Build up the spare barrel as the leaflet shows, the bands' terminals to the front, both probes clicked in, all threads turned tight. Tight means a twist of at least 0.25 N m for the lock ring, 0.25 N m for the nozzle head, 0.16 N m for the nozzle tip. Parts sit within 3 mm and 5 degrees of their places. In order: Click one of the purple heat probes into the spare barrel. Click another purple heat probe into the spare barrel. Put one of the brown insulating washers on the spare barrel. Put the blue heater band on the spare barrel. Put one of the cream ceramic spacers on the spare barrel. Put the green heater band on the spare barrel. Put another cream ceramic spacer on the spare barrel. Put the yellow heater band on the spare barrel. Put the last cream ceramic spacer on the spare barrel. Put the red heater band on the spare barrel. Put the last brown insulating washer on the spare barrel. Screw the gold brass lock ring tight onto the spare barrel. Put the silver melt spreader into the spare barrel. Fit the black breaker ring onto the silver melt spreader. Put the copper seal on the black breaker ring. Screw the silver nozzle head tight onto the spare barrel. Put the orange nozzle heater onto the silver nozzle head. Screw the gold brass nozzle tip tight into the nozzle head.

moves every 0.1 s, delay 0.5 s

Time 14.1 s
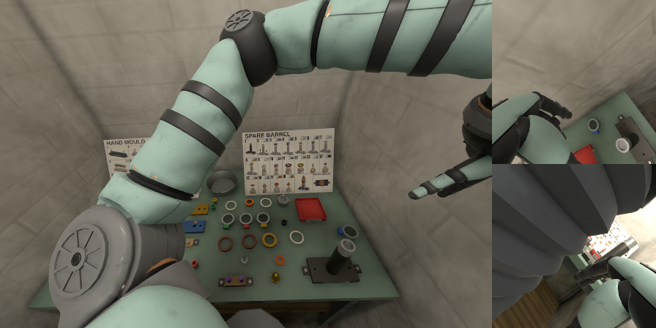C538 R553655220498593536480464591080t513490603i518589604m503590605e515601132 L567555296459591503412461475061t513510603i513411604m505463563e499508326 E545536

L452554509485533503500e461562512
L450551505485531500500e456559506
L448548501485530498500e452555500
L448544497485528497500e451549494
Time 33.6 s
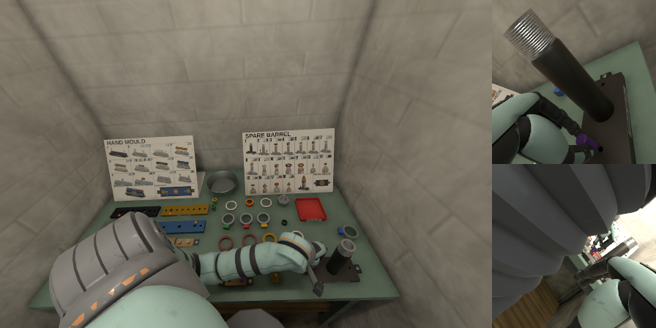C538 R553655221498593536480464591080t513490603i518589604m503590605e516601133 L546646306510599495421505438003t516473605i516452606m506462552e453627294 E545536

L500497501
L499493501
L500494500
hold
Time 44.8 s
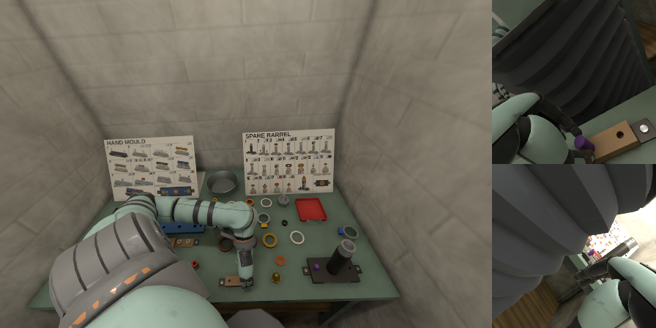C538 R553655220498593536480464591080t513490603i518589604m503590605e516601132 L488649297487599496473500596009t513476604i513446606m505464562e420595323 E545536

Lt501487495i502513494m500500497
Lt501486495
Lm500500497
Lt501487496m500500497
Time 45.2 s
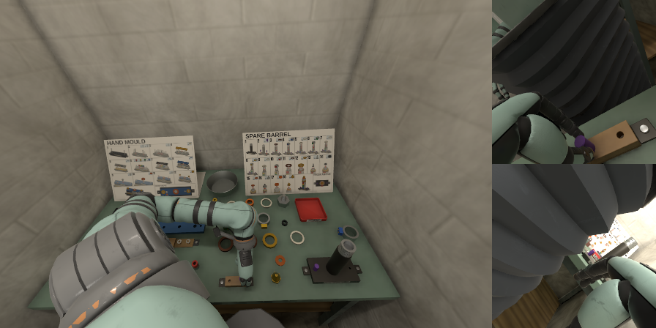C538 R553655221498593536480464591080t513490603i518589604m503590605e516601132 L488649297487599496473500596004t513474605i514450606m505464562e420595323 E545536

Li502513495
Lm500500497
L500496500
L500490500e499498502
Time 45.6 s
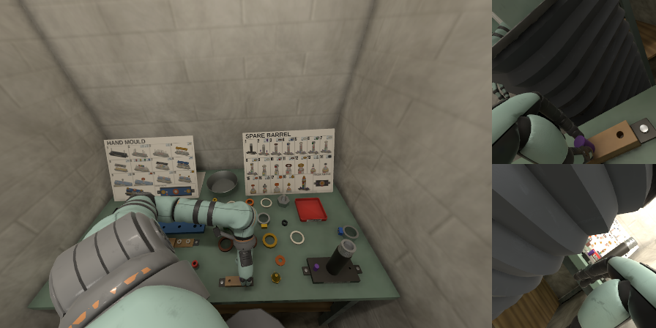C538 R553655220498593536480464591080t513490603i518589604m503590605e516601132 L488649297487599496473500596003t513473604i513452605m505464560e420595323 E545536

L504484504500499500500m500500498e502495506
L510482511500498501500e508492511
L522482518500497501500e518494515
L536484523500495500500m500499498e529500517
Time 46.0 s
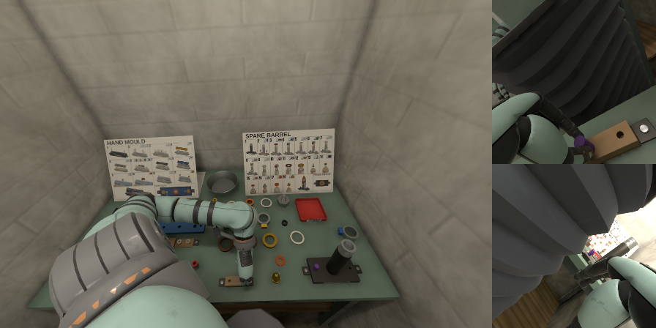C538 R553655220498593536480464591080t513490603i518589604m503590605e516601132 L488649297487599496473500596003t513473604i513452605m505463556e420595323 E545536

L545487524500494500500e537504517
L548488522500495500500e542505516
L549489520500496499500
L550490518500496499500
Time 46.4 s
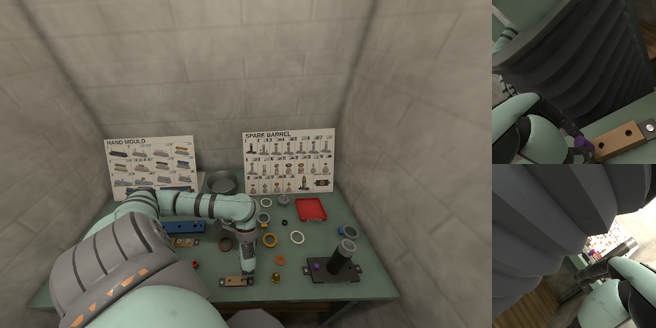C538 R553655220498593536480464591080t513490603i518589604m503590605e516601132 L492642300486599496471500596003t513473604i513452605m505463554e421592326 E545536

L551491515501496500500
L551492514501496500500
L552493513501496499500
L552495511501496499500
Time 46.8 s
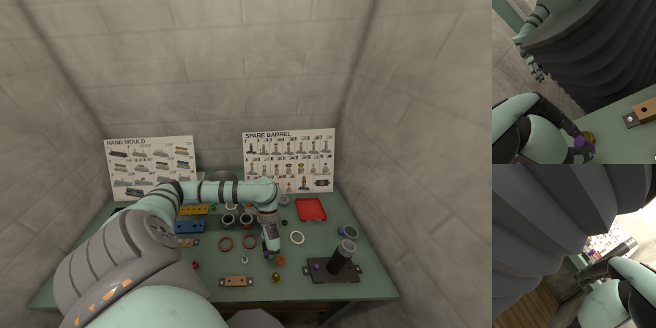C538 R553655220498593536480464591080t513490603i518589604m503590605e516601132 L511637310486599495464500593003t513473604i513452605m505462553e437593333 E545536

L553496508501497499500
L553498505501497499500
L552501500501496499500
L552505493
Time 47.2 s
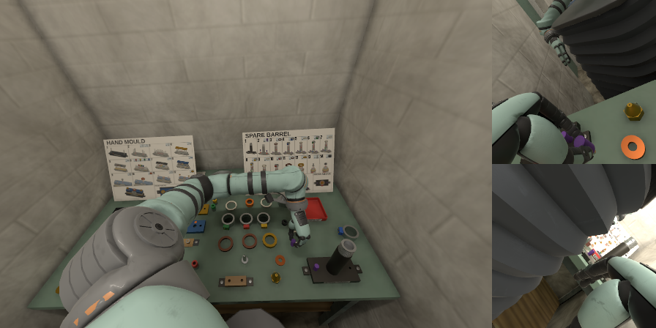C538 R553655220498593536480464591080t513490603i518589604m503590605e516601132 L533633318486599493458500591003t513473604i513452605m505462553e458592338 E545536

L546510483501497498500
L534517472502497498500
L520520466502497499500
L506519467501497499500
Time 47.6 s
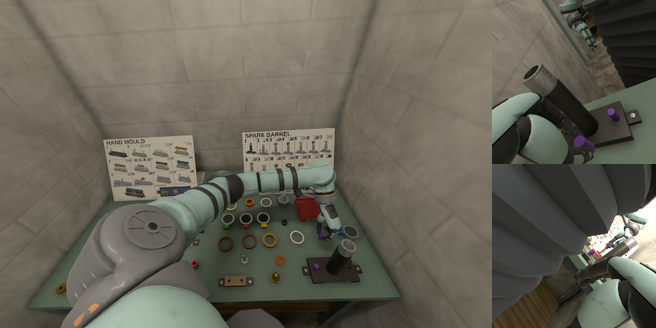C538 R553655220498593536480464591080t513490603i518589604m503590605e515601132 L557633321486599492454500589003t513473604i513452605m505462553e481590336 E545536

L498513476
L497505489
hold
hold
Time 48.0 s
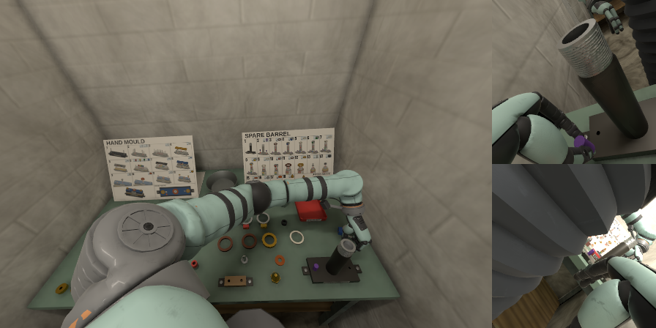C538 R553655220498593536480464591080t513490603i518589604m503590605e515601132 L574639312487599493450500587003t513473604i513452605m505462553e499590326 E545536

hold
hold
hold
L498499500
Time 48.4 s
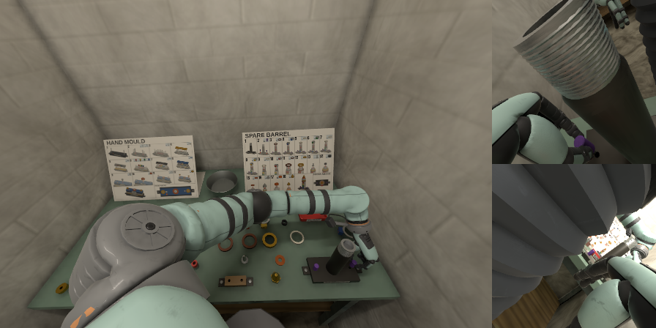C538 R553655220498593536480464591080t513490603i518589604m503590605e515601132 L575644304487599493448499586003t513473604i513452605m505462553e500594323 E545536

L497499500
hold
L499498499
hold
hold
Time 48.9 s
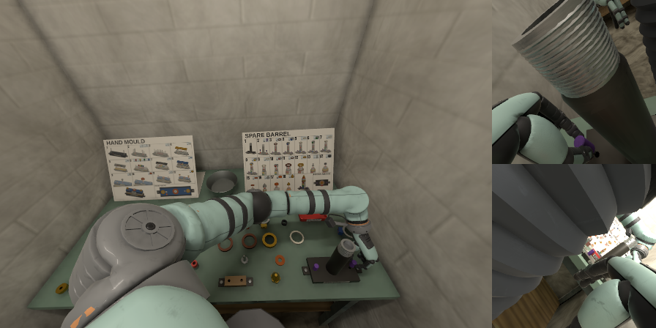C538 R553655220498593536480464591080t513490603i518589604m503590605e515601132 L575644304488599493448500586003t513473604i513452605m505462553e499594323 E545536

L500501500
L501505499499500500500
L501506499
L500505500
L499502500500500499500
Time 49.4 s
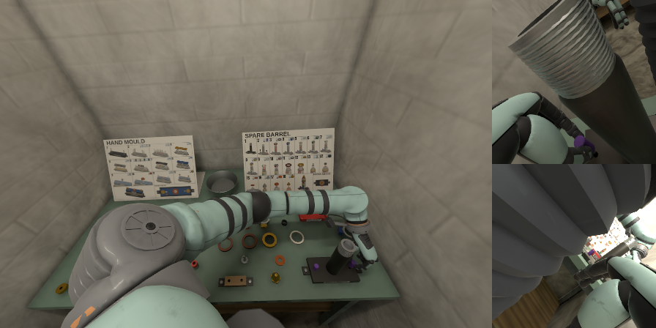C538 R553655220498593536480464591080t513490603i518589604m503590605e515601132 L575644304488599493448500586003t513473604i513452605m505462553e499595323 E545536

hold
hold
hold
L499503499t503480492i503518492
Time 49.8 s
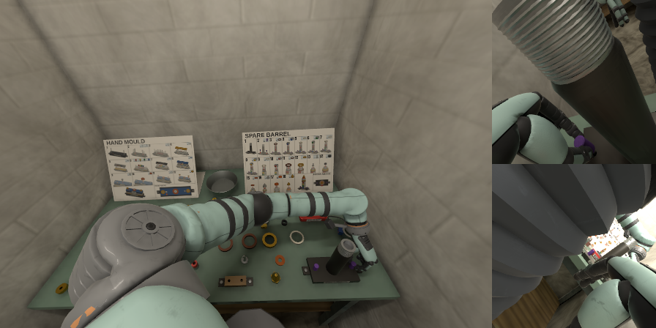C538 R553655220498593536480464591080t513490603i518589604m503590605e515601132 L575646304487599492448500586003t513473604i513452605m505462553e500595322 E545536

L499506499t503476489i504522489
L499507500t504476490i504523489
L499507500i501524488
L499508500i503524488
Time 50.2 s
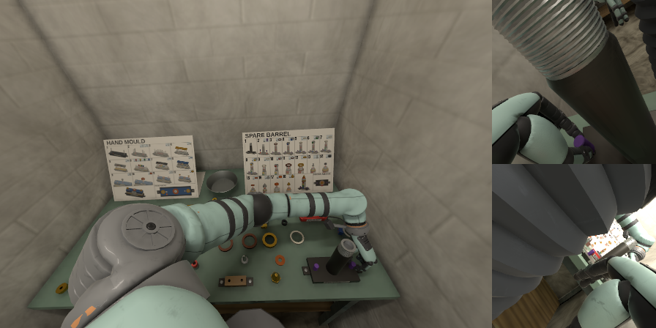C538 R553655220498593536480464591080t513490603i518589604m503590605e515601132 L576647304488599492449501586003t513473604i513452605m505462553e500596321 E545536

L499508500
Lt502477491
hold
L499504501
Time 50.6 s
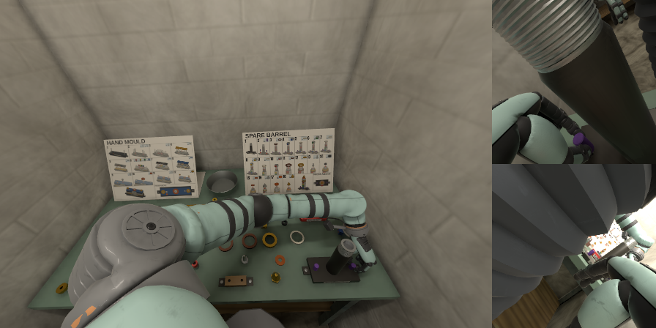C538 R553655221498593536480464591080t513490603i518589604m503590605e516601133 L576648304488599492449501586002t513471603i514451605m505462553e501596321 E545536

L499501501
L499500501
L499500501
L499500501
hold
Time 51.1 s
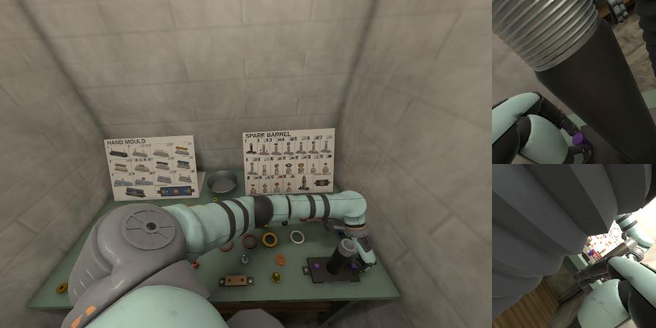C538 R553655221498593537480464591080t513490603i518589604m503590605e516601133 L576648304489599492449501586002t513472604i514452605m506462553e501596321 E545536

hold
Lt503475488i505526486
L499499501t503474488
Li505527486
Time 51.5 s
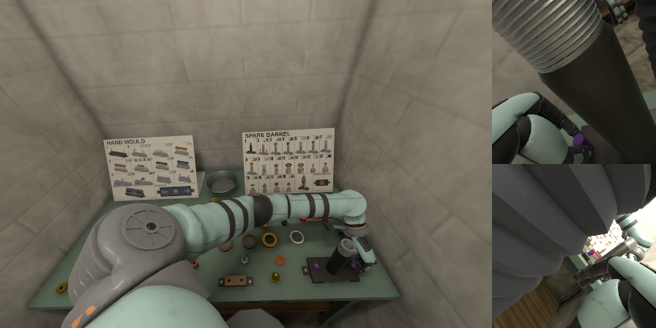C538 R553655220498593536480464591080t513490603i518589604m503590605e515601132 L576648304488599492449501586002t513472604i514452605m506462553e500596321 E545536

L499499501
L498498501
hold
L499500501
L499502500
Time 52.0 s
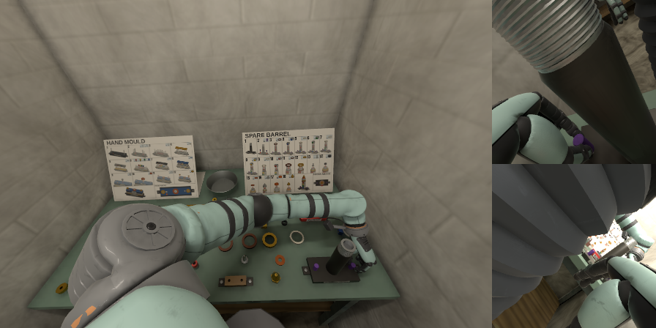C538 R553655220498593536480464591080t513490603i518589604m503590605e515601132 L575648304488599492449501586002t513471604i514452605m506462553e500596321 E545536

L498504500
L498506501
L499508501
L499509501
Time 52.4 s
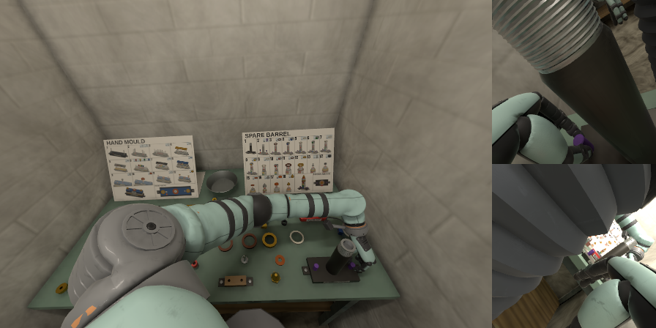C538 R553655220498593536480464591080t513490603i518589604m503590605e515601132 L575648305488599492448501586002t513472604i514452605m506462553e500596321 E545536

hold
hold
L498501501
L499498501
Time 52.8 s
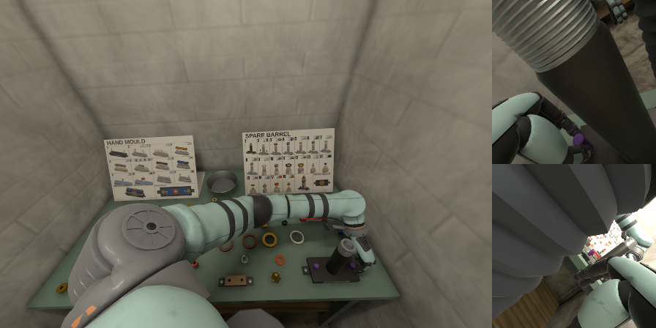C538 R553655221498593537480464591080t513490603i518589604m503590605e516601133 L576648305489599492449501586002t513471604i514452605m506462553e500596321 E545536

L499497501
L499496501
hold
hold
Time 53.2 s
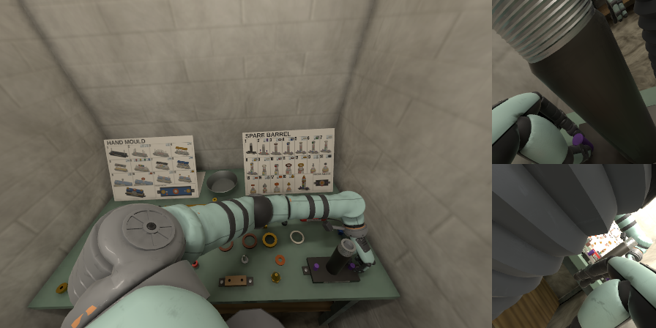C538 R553655221498593537480464591080t513490603i518589604m503590605e516601133 L576649305488599492448501586002t513471604i514452605m505462553e501597321 E545536

Lt503480492i503521490
Lt501493498i501508497
Lt500501500i500499500
Lt500501500i499499500
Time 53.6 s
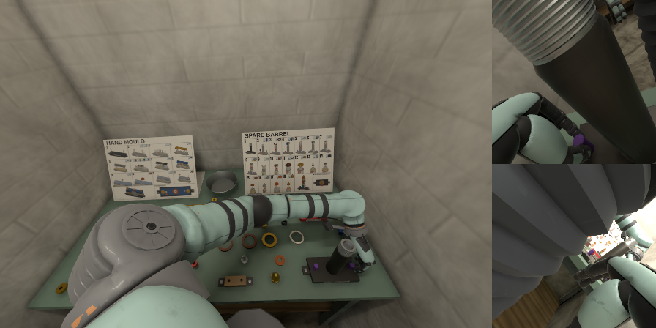C538 R553655220498593536480464591080t513490603i518589604m503590605e515601132 L575649304488599492449501586002t513471604i514452605m505462553e500596321 E545536

Lt500502500i499499500
Lt500502500i499499500
Lt500505500i500494500m500500501
Lt500506500i500491499m500500502
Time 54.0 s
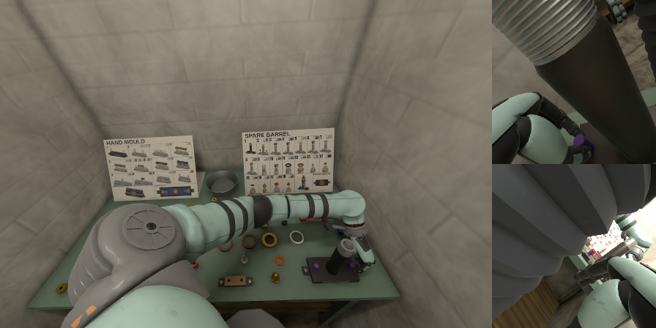C538 R553655220498593536480464591080t513490603i518589604m503590605e515601132 L575649305488599492448501586003t513472604i514451606m506462553e500596321 E545536

Li500493499m500501506
Lm500500505
Li499500500m500500505
Lm500500505
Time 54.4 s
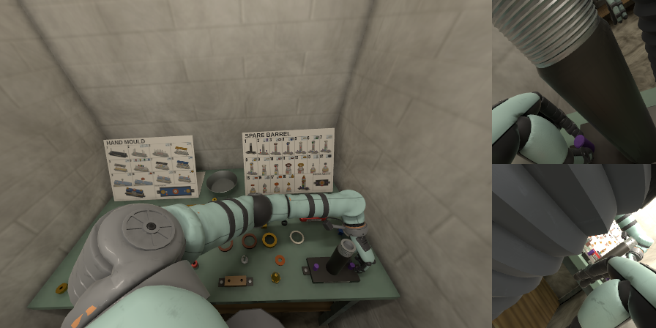C538 R553655220498593536480464591080t513490603i518589604m503590605e515601132 L575648305488599492448501586007t512475604i513448606m506462553e500596321 E545536

hold
hold
L501485500t500506500i500494500
L502469502t500512500i500488500
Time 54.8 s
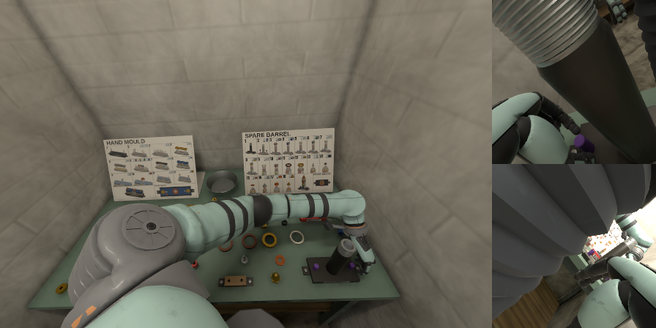C538 R553655220498593536480464591080t513490603i518589604m503590605e515601132 L575648305488599492448501586016t512480604i513441605m506463558e500596321 E545536

L501455503499497502500t500517500i500484500
L498445505498493503500t500517500i500483500
L490441507497490504500
L481443510496487505500
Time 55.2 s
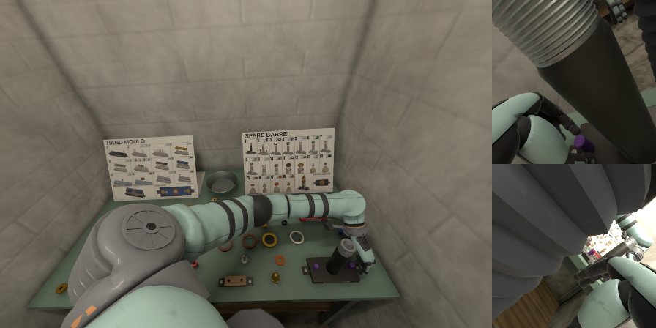C538 R553655220498593536480464591080t513490603i518589604m503590605e515601132 L575648305488599492448501586016t512480604i512441605m506463562e500596321 E545536

L471447513495486506500
L463452515494486506500
L456460517494487505500
L450468519494487505500e449487519
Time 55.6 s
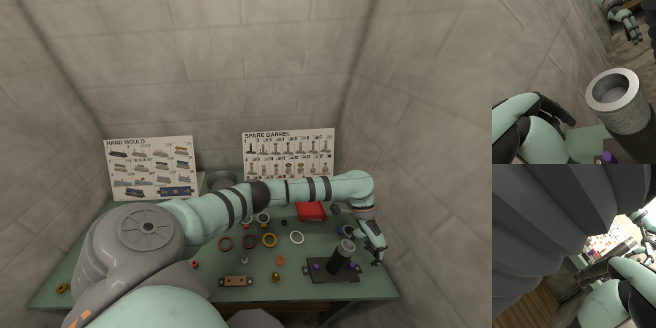C538 R553655220498593536480464591080t513490603i518589604m503590605e515601132 L575627307486599490442500582042t512498604i512423606m506463562e499589327 E545536

L446475520493486506500
L444480520493486505500
L442487519493487505500
L441493519493487505500
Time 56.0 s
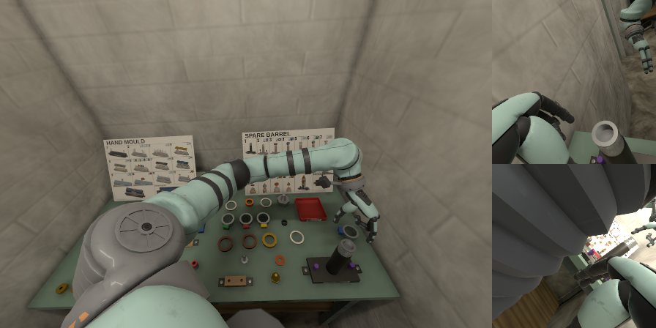C538 R553655220498593536480464591080t513490603i518589604m503590605e515601132 L562605312482596480426501568048t512502604i512419605m506463562e486579339 E545536

L441498519493486504500
L441504519493486503500
L441510518493486503500e438483477
L442515517493487503500e444482473
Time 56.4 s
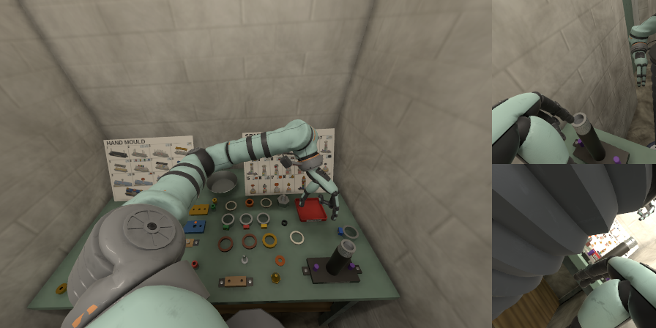C538 R553655220498593536480464591080t513490603i518589604m503590605e516601132 L538595320482593468414501550048t512502604i512419605m506463562e461574346 E545536

L444522516492487503500e451482471
L447528514493486503500e461485472
L451534512493487502500e467499472
L454540511493487501500e473521471
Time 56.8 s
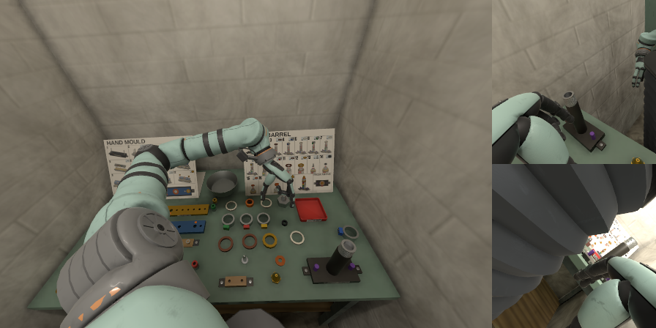C538 R553655220498593536480464591080t513490603i518589604m503590605e516601132 L513596328487588455405501530048t512502604i512419605m506463562e431567341 E545536

L459546509493486501500e479531472
L466551505493486501500e486530476
L474556502494486501500
L482557499494487501500
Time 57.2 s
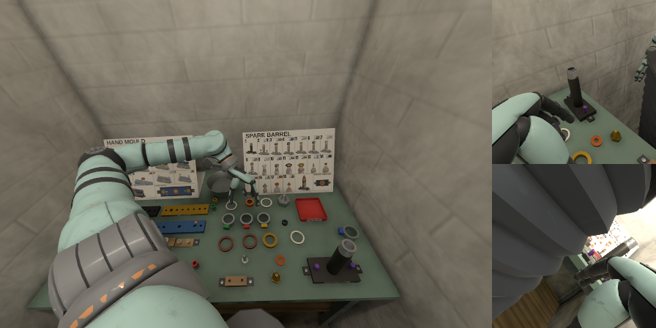C538 R553655220498593536480464591080t513490603i518589604m503590605e516601132 L489606334495583444400501510048t512502604i512419605m506463562e409560329 E545536

L490549497495489500500
L496538496497491500500
L499522497499495501500
hold
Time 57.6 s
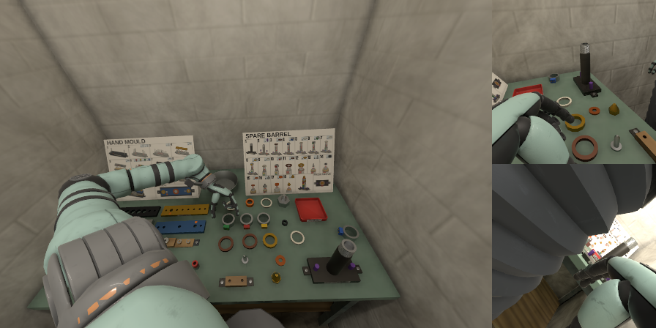C538 R553655220498593536480464591080t513490603i518589604m503590605e516601132 L473627337509575435401501488048t512502604i512419605m506463562e400571317 E545536

hold
L501499499500500500500
hold
L501499499
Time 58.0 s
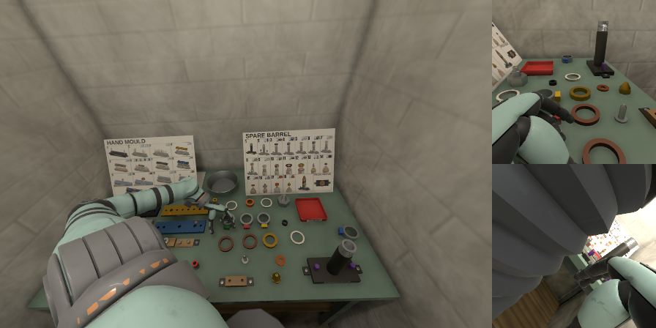C538 R553655220498593536480464591080t513490603i518589604m503590605e516601132 L469647336519570432404500473048t512502604i512419605m506463562e400585309 E545536

L502504495
L503511489
L505513486
L505513485
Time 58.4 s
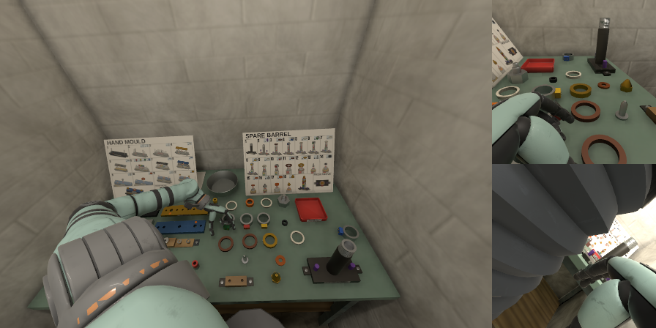C538 R553655220498593536480464591080t513490603i518589604m503590605e516601132 L469648336519570432404500473048t512502604i512419605m506463562e400586309 E545536

L504510488
L503507492
L502503496
hold
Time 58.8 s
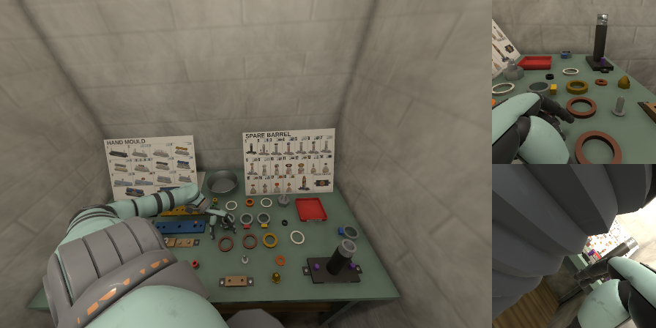C538 R553655220498593536480464591080t513490603i518589604m503590605e516601132 L470651333519570432404500473048t512502604i512419605m506463562e400588308 E545536

hold
Lt500496500i500503500
Lt500494500i500505500
hold
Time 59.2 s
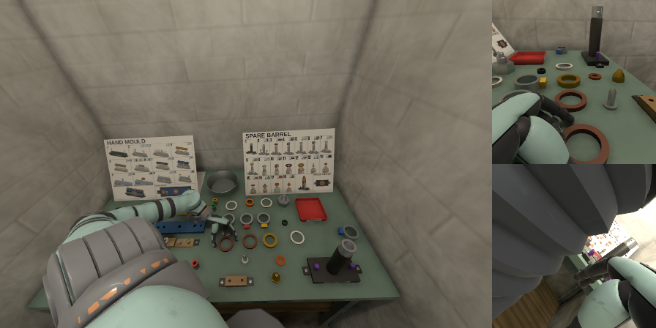C538 R553655220498593536480464591080t513490603i518589604m503590605e516601132 L471656329519570432404500473048t513502604i512419605m506463562e401591305 E545536

Lt499494500i500505500
Lt499494500i500505500
Li500506500
Lt499495500i500506500
Li500506500
Li500505500
Lt499489500i500511500m500500498
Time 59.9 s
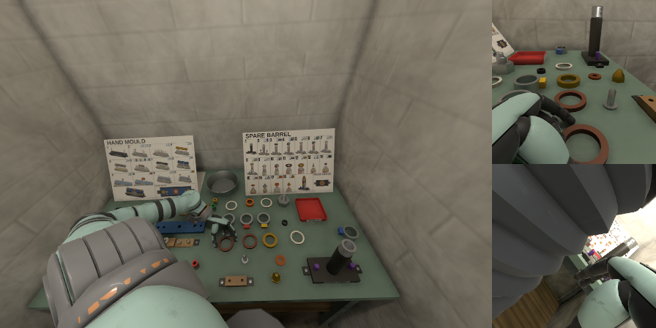C538 R553655220498593536480464591080t513490603i518589604m503590605e516601132 L472656329519570432404500473041t513497604i513423605m506463562e401591305 E545536

Lt500482499i501517499m500500497
Lt500481498i501518498
Lt500480498i501519498m500500497
hold
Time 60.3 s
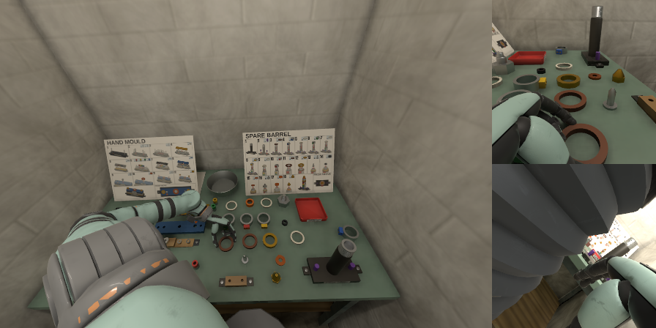C538 R553655220498593536480464591080t513490603i518589604m503590605e516601132 L472656329519570432404500473036t514494604i513427605m506463562e401591305 E545536

Lm500500497
Lt500481498
hold
L501497500m500500498
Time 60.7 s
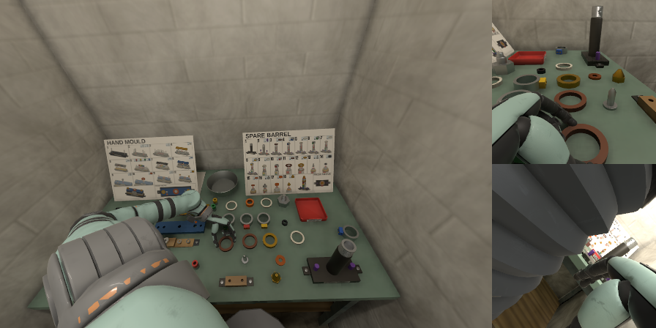C538 R553655220498593536480464591080t513490603i518589604m503590605e516601132 L472656329519570432404500473034t514492605i513429605m506463559e401591305 E545536

L502486499500499500500
L506474498
L518465495500496500500m500500498
L530461492500493500500
L538464489500493500500
L543467488500492500500
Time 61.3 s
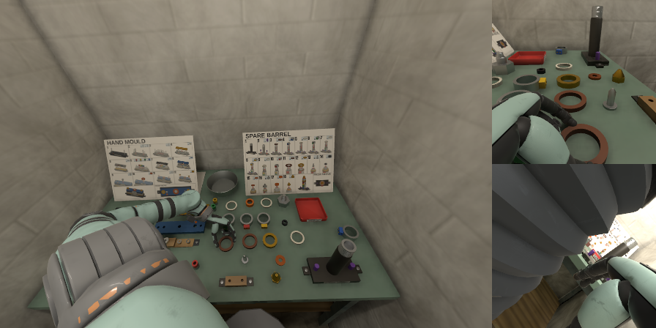C538 R553655220498593536480464591080t513490603i518589604m503590605e516601132 L472655329519570432404500473034t513492605i513429605m506463556e401591305 E545536

L545470488500492499500e506487518
L546472488499492499500t501482496i501516496m500499499
L547474487499492500500t501487497i501512497
L538480489500493500500t499504502i499497502m500501509
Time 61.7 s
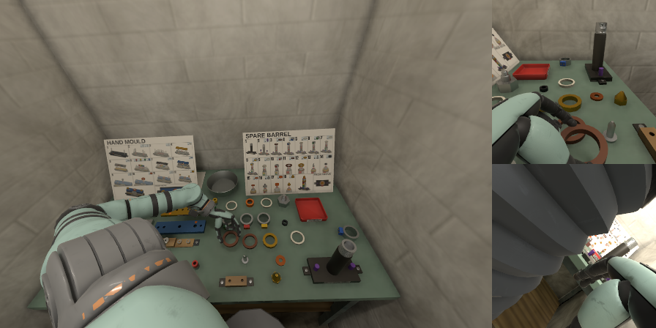C538 R553655220498593536480464591080t513490603i518589604m503590605e516601132 L479642327523571433406500467034t513492605i513429605m506463554e397583306 E545536

L519490495t499505503i499495504
L505496499t499504503i499496503
Lt500498501i500502501
Lt500495500i500505500
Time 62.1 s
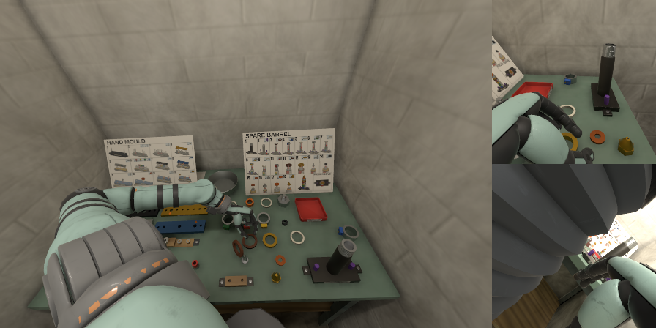C538 R553655220498593536480464591080t513490603i518589604m503590605e516601132 L498629322530571436410499456006t514474603i514448603m506463553e400577314 E545536

Lt499494500i500505500
Li500506500
Lt500495500i501506500
L500500500500503501500t500505500i499496500
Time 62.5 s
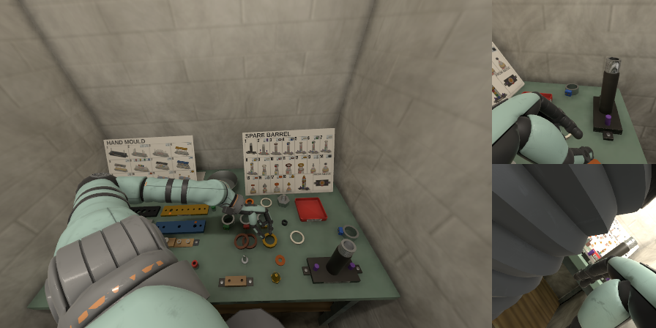C538 R553655220498593536480464591080t513490603i518589604m503590605e516601132 L508624319534571438413499451006t513474604i513447605m506464561e404574321 E545536

L498504503502513501500t500511500i499489499
L496508506503522500500t500517500i499483499
L496508507503526500500t500519500i499480499
L496508506503527500500t500519500i500479500
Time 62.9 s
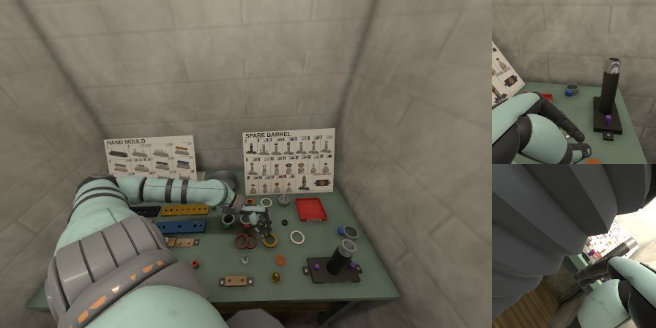C538 R553655220498593536480464591080t513490603i518589604m503590605e516601132 L508624319534571438413499451000t512468605i513453606m506464562e404574321 E545536

L495508506503526500500t500519500i500481500
L495509506503526500500t500515499i500486499
L495509505503526499500
L495508505503526499500
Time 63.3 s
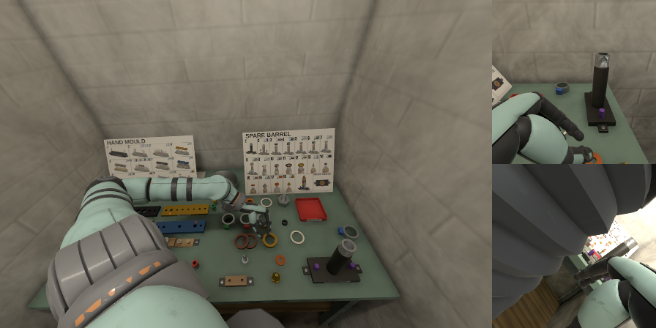C538 R553655220498593536480464591080t513490603i518589604m503590605e516601132 L507626320522573435405500467008t512476605i513447606m506464562e407578322 E545536

L495508505503526499500
L495509505503526499500
L495509505503526499500
L494508505503526498500
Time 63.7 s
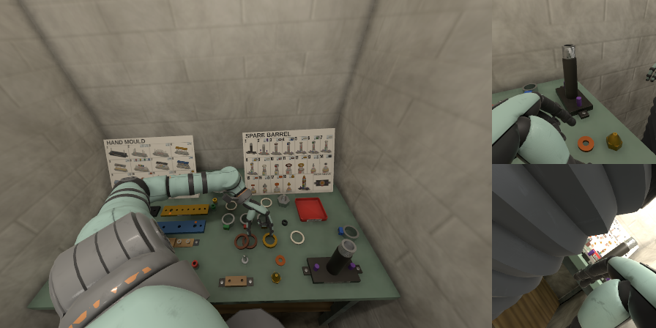C538 R553655220498593536480464591080t513490603i518589604m503590605e516601132 L503631323496575434400501507042t512498605i512423606m506464562e417584328 E545536

L494508504502526498500
L494509504502526498500
L494509504502526498500
L494508503502526497500
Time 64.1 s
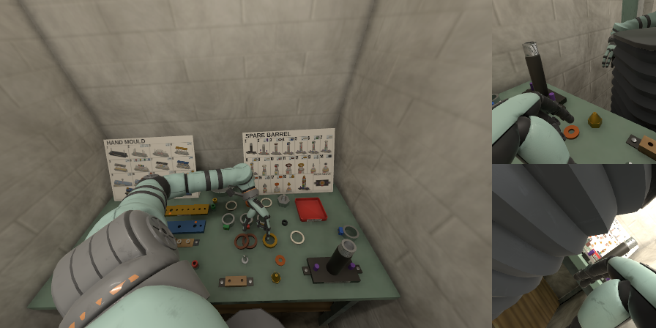C538 R553655220498593536480464591080t513490603i518589604m503590605e516601132 L500635326473578444411503546048t512502604i512419605m506464562e428587333 E545536

L493508504502526497500
L494507503501522498500
L497503501500512499500
hold
